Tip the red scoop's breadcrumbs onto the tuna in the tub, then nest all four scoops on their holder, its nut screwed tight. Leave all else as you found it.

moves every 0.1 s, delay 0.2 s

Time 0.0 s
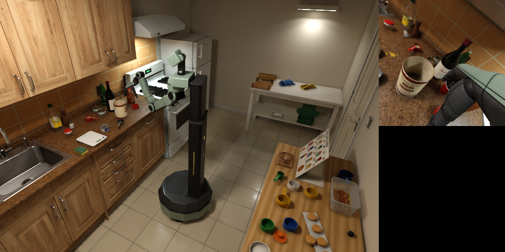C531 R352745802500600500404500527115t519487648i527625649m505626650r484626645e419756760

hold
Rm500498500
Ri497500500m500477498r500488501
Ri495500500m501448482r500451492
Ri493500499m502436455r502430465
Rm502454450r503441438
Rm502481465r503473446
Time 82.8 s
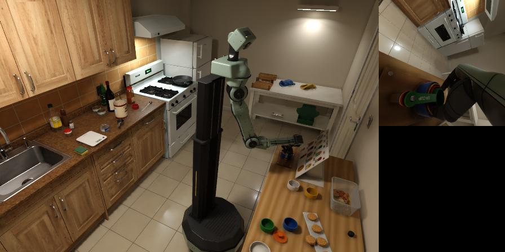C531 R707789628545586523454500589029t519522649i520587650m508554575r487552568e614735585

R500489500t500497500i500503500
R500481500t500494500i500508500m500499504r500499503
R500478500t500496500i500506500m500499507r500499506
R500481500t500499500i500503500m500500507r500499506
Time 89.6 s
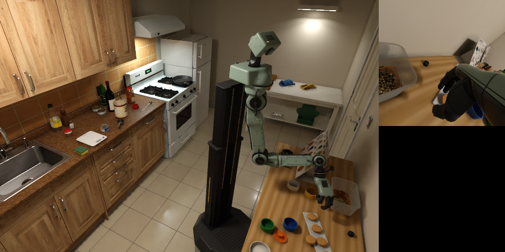C531 R708785485500600500504500400044t519525649i530588650m508588650r487548580e620739546

B514499486
R499498504
hold
hold
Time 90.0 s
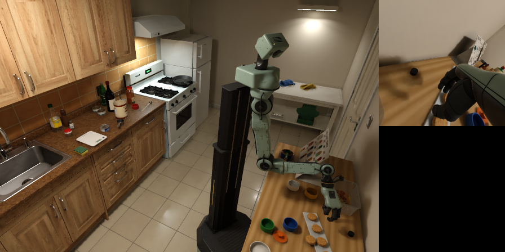C531 R708785469500600501498501400044t519525649i530588650m508588650r487548580e625739533

hold
R501501498
hold
R500499500500499500500
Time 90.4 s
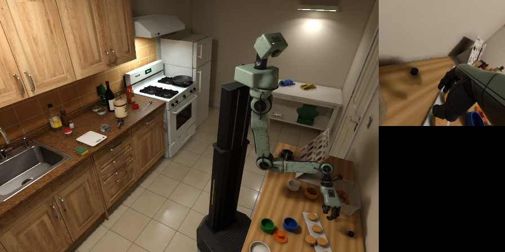C531 R708785470500600500498500400044t519525649i530588650m508588650r487548580e625739533

R500499501
hold
hold
R507502495
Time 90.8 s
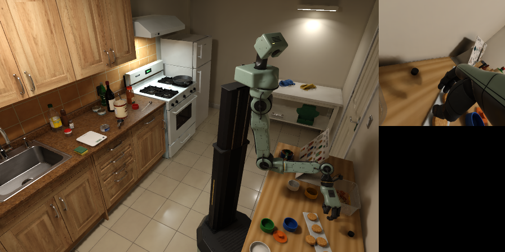C531 R708784471500600500499500400044t519525649i530588650m508588650r487548580e625739533

R514504490
R522506485
R529508480
R534509477
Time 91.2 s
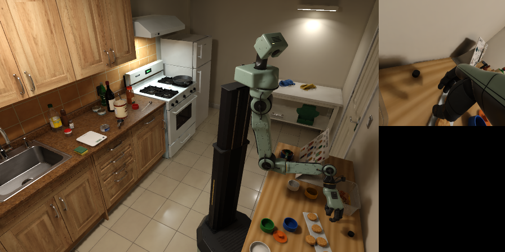C531 R712786467500600500499500400044t519525649i530588650m508588650r487548580e628738531

R536509476
R534508477
R529507480
R522505485
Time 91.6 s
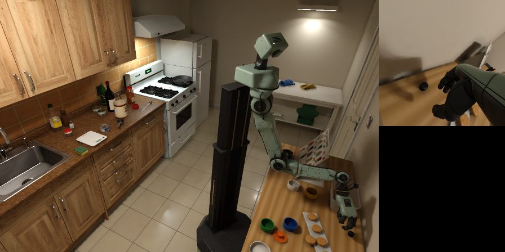C531 R727790457500600501499501400044t519525649i530588650m508588650r487548580e643733524

R514503490
R506501496
R502500499
hold
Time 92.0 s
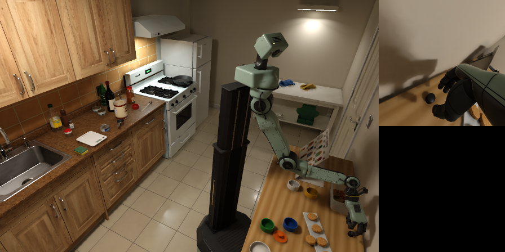C531 R735792451500600500499500400044t519525649i530588650m508588650r487548580e654726518

hold
R502507499t500502500i500498500m500498500
R505514498t500501500i500499500m500499500
R506518498t500508499i500496499m500497499r500500499
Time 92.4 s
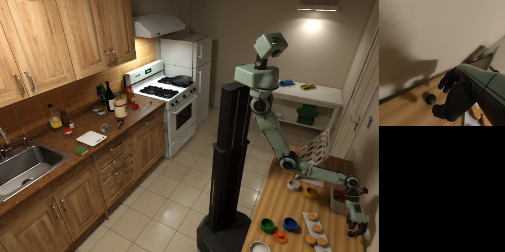C531 R736793451500600500499500400044t519525649i530588650m508588650r487548580e654726518

R506519499t500501500i500498500m500499500r500500499
R503517500t500503500i500495500m500496500r499500500
R500513500t500502501m500496501r500500501
R499507500i500495500m500496500
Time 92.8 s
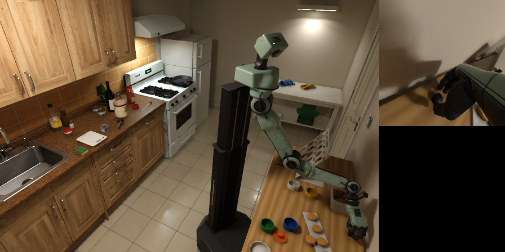C531 R738801451500600500499500400037t520529648i530584650m508585649r487548579e658723516

Rt500504500i500495500m500495500
Rt500505500i500495500m500495500
Rt500505500i500495500m500495500
Rt500501500i500495500m500495500
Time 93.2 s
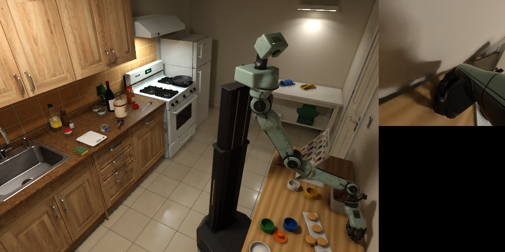C531 R738803451500600500499500400027t520532649i530578650m508579650r487548580e659722516

Rt500506498i500497499m500497499r500500499
Rt501517495i499494498m500493497r500500497
Rt503528491i498490496m499490495r500500496
R500498500t503528491i498488496m499488495r500500496
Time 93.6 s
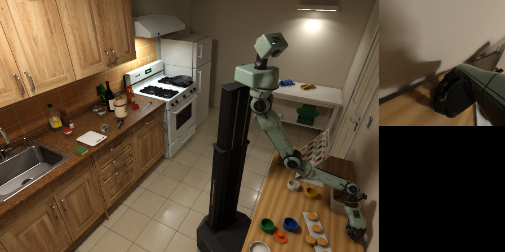C531 R738803451500600500499500400023t520534649i531575650m508576650r487548580e659722516

R500489500i498487495m499487494r500500496
R499478501500499500500r500500497
R498468505500497500500r500500497
R496463508500495500500m500487495r500501497
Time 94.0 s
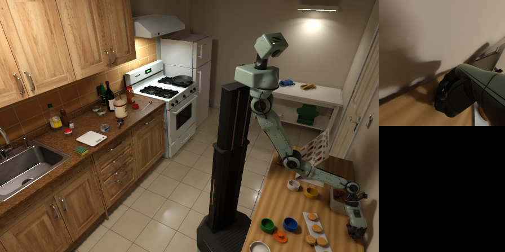C531 R738800451500600500499500400019t520537648i530575649m507576649r487548574e658723516

R494465513500492500500
R491471520500488501500i498487496r500501497
R489475524500485501500
R486478529501482500500r500501497
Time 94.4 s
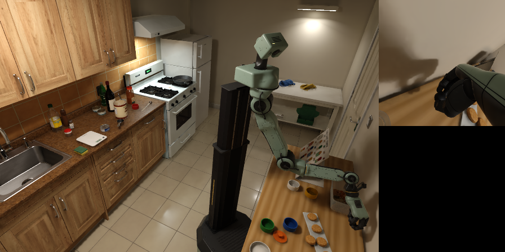C531 R736785456501600499509499400019t520537648i530575649m507576649r487549571e651728520

R484481534501478500500
R482484539500475501500
R480487542500473501500t502526491r500501499
R479489543501471500500
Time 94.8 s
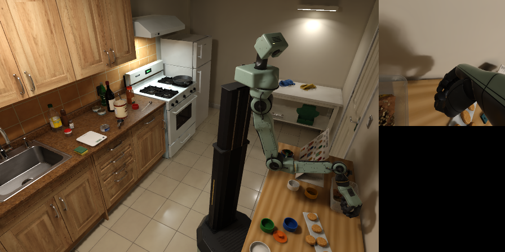C531 R730776469501600500538499407019t520537648i530575649m507576649r487550568e638735527

R480492543501470500500
R481494542501470500500
R481496542501470500500
R482497541501470500500
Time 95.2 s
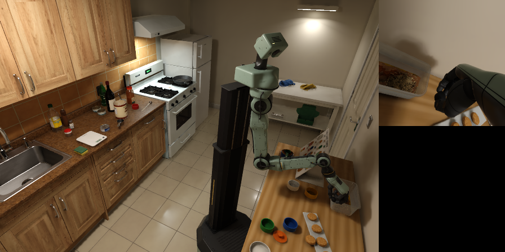C531 R721771488500600499574499432019t519537648i530575649m507576649r487551567e621740535

R483498540501470501500
R484498539501470501500
R485499539502470500500
R486500539502470500500
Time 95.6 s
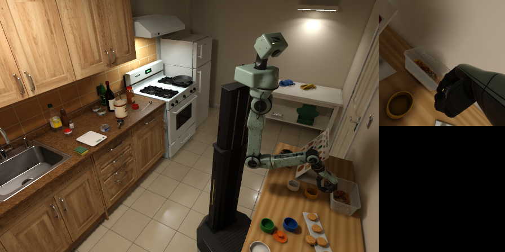C531 R713769506500600499596499472019t519537648i530575649m507576649r487551567e608742540

R487501539501470501500
R488501538501470500500
R488502538501470500500
R489502538501470501500
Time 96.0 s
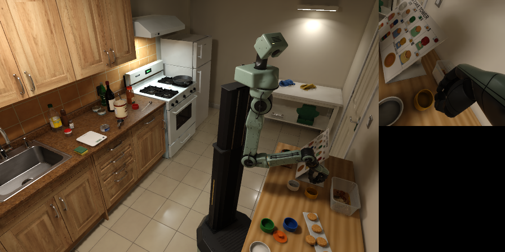C531 R707769523500600499599500517019t519537648i530575649m507576649r487551567e602742542

R491503539501470501500
R492503539502470501500
R492503539502470501500
R493503539501471500500
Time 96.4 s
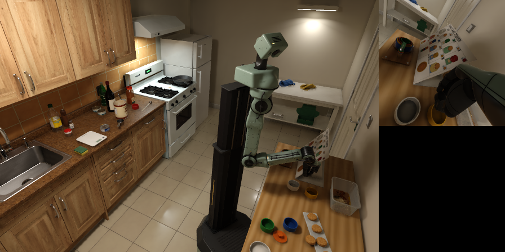C531 R702770540501600499581500558019t519537648i530575649m507576649r487551567e602742542

R494504539501471500500
R495505540501470501500
R496505541501470501500
R497505542501470501500
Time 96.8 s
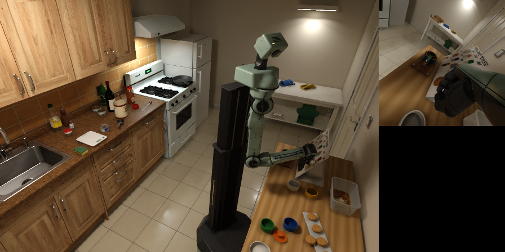C531 R699771557501600499548500588019t519537648i530575649m507576649r487551567e607742541

R498505542501470501500
R498505543501471501500
R498506544501471500500
R499507546501470500500
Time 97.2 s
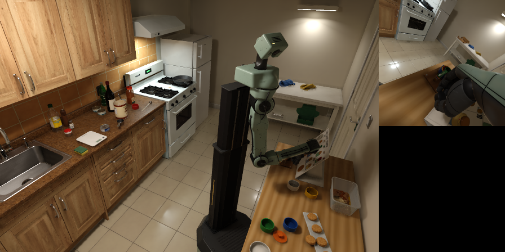C531 R698774575500600499504501600019t519537648i530575649m507576649r487551567e618741541

R499507546501471501500
R500507543501474501500
R500508537501478500500
R500508529501482500500
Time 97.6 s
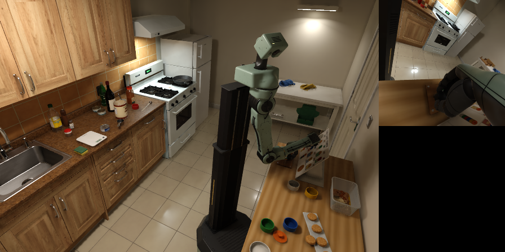C531 R697777595500600499461501592019t519537648i530575649m507576649r487551567e631738547

R500509519501488500500
R500508510501494500500
hold
R499500501
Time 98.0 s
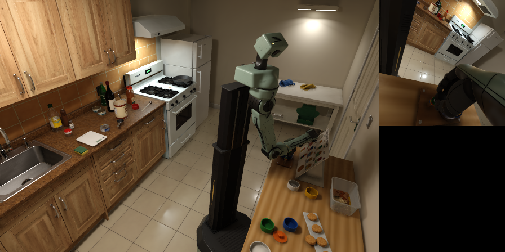C531 R697781606500600499440501580019t519537648i530575649m507576649r487551567e640734554

hold
R500500500
R500501500
R500503500
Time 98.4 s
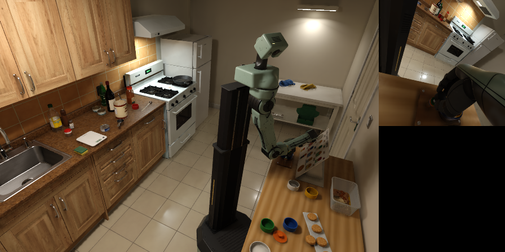C531 R697781607500600500440500580019t519537648i530575649m507576649r487551567e640734555

R500505499
R500506499
R500505500
R499505500
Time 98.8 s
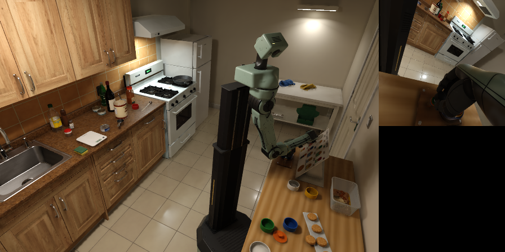C531 R697783607500600500440500580019t519537648i530575649m507576649r487551567e640734555

R499506500
R500506500
R500505500
R500503500
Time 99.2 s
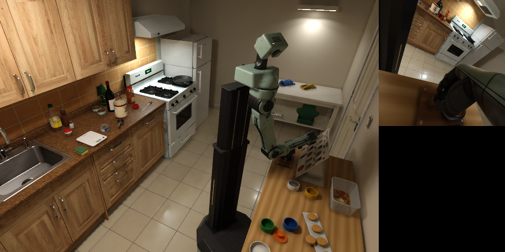C531 R697785607500600500440500580019t519537648i530575649m507576649r487551567e640735555

hold
hold
R499500500500520500500t503525492i498489497m500489496
R499501500500540500500t502522493i499490497m500490496
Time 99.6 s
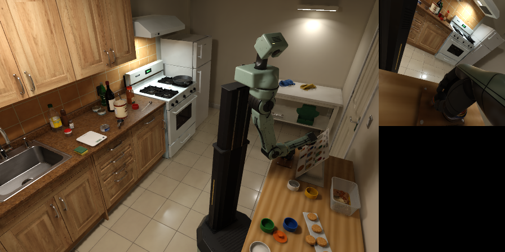C531 R697786607500600500440500580019t519536648i530574649m507575649r487551567e640735554

R499500500500545500500t502520494i499491498m500491497
R499500500500543500500t502519494
R499501500500541499500m501491497
R499501501500538499500t503518495i498492497
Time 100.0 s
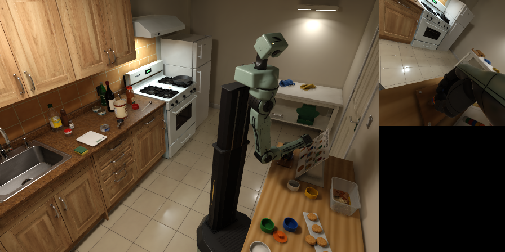C531 R697786607499600500490500599019t519536648i531574650m507575649r487551567e627739549

R499500500500535499500m500492497
R499500500499533500500t503518495
R499501500499530500500
R499501500500528499500
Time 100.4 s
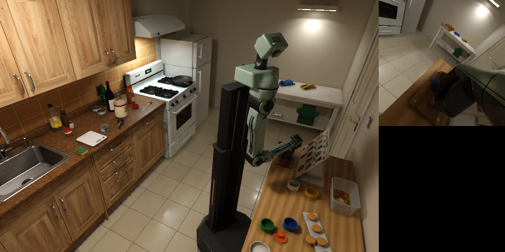C531 R697786607500600500545500590020t519536648i531574650m508576649r487551567e611741544

R499500500500528499500
R500500500500528500500
R500500500500528500500
R500500500499527500500
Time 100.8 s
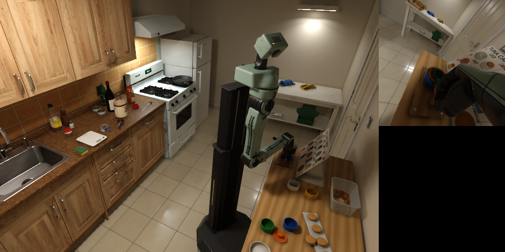C531 R697786607500600500578500562019t519536648i531574649m508576649r487551567e604742541

R500500500499527500500
R500500500500528500500t503517495
R500500500500530500500
R500500500499530500500
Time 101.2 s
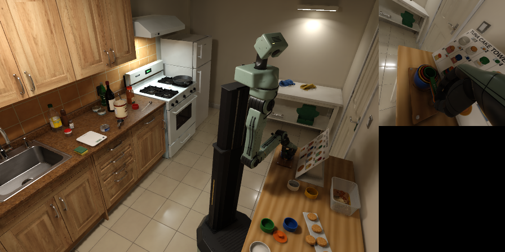C531 R697786607500600500597500525020t519536648i531574649m508576649r487551567e603742540

R500501501499531500500
R500501501500534501500
R500500500500537501500
R500501500500540501500t501508498i499496499m500496499
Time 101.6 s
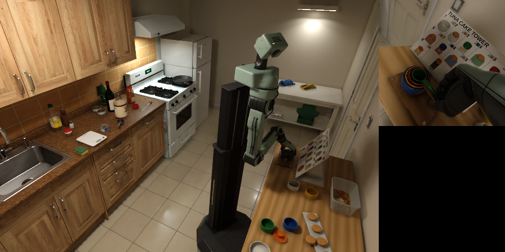C531 R697786607501600500597499477019t520536648i531574649m508576649r487551567e608741545

R501501500500543501500t499500500i500499500m500499500
R500500500499539501500t500499500i500501500m500501500
R500500500499522501500
Rt501500500i500501500m500501500
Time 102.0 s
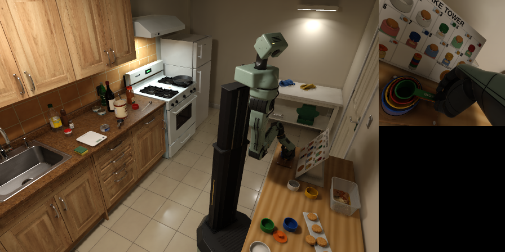C531 R697786607501600501566500425022t519535649i531575650m508576649r487551567e618739558

Rt500499500i500501500m500501500
Rt500495500i500506500m500505500r500500501
Rt500492500i499510500m500508500r500498506
Rt500494500r500497508
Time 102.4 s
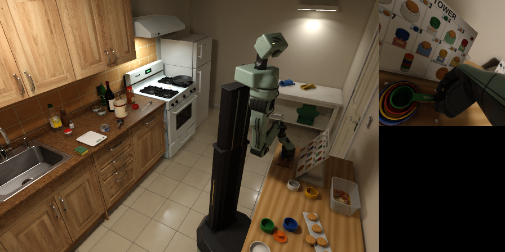C531 R697786607500600500556500417025t520533649i531577650m508578650r487551567e622738563

Ri500504500r500497508
R500500500500497500500r500499506
R499500500500481500500i500499500r500500504
R499500500500464500500
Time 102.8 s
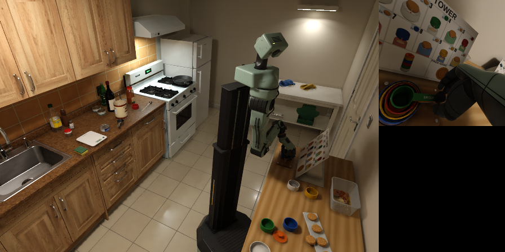C531 R697786607500600500557500418040t519527649i531586650m508585650r487548576e622738563

R499499499501458500500t500501500r500500502
R499499499501458500500
R499499500501461499500
R500500500501465499500
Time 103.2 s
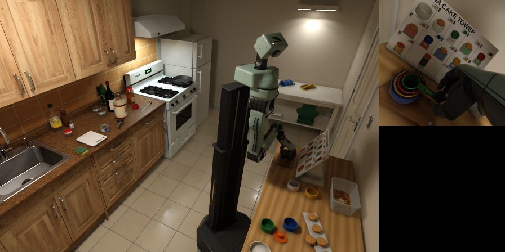C531 R697786607499600500590501457039t519527649i530585650m508585650r487548579e615740553

R500500500501468499500
R500499500501469499500
R499499499501471499500
R500499499501472500500
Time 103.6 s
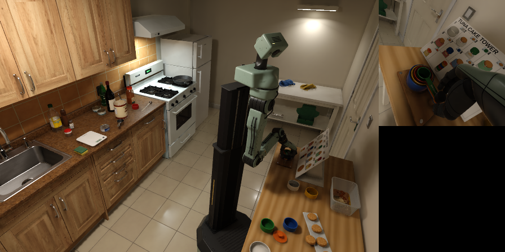C531 R697787607499600500600501508039t519527649i530585650m508585650r487548580e606742543

R500500500500473500500
R501499500501473499500
R500499500501473500500
R500499500500473500500
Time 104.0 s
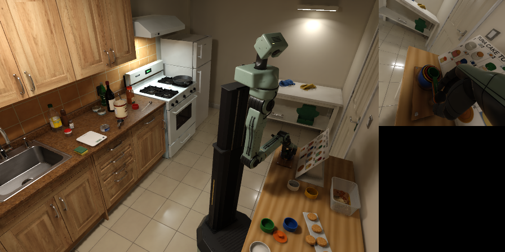C531 R697786607500600499587501549039t519527649i530585650m508585650r487548580e603742540

R500500499500472500500
R500500499500471500500
R501500500500470501500
R501500500500468501500
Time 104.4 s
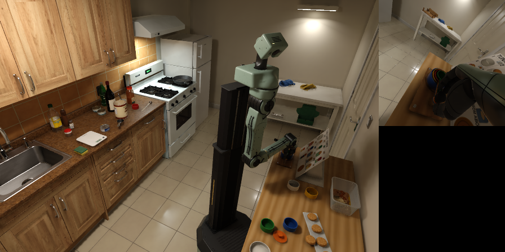C531 R697786607500600500559500581039t519527649i530585650m508585650r487548580e606742542

R501500499500465501500
R500500499500462501500t500502500i500499500m500499500
R500499499500459501500t500505500i500496500m500496500
R501499499500457501500t500505500i500496500
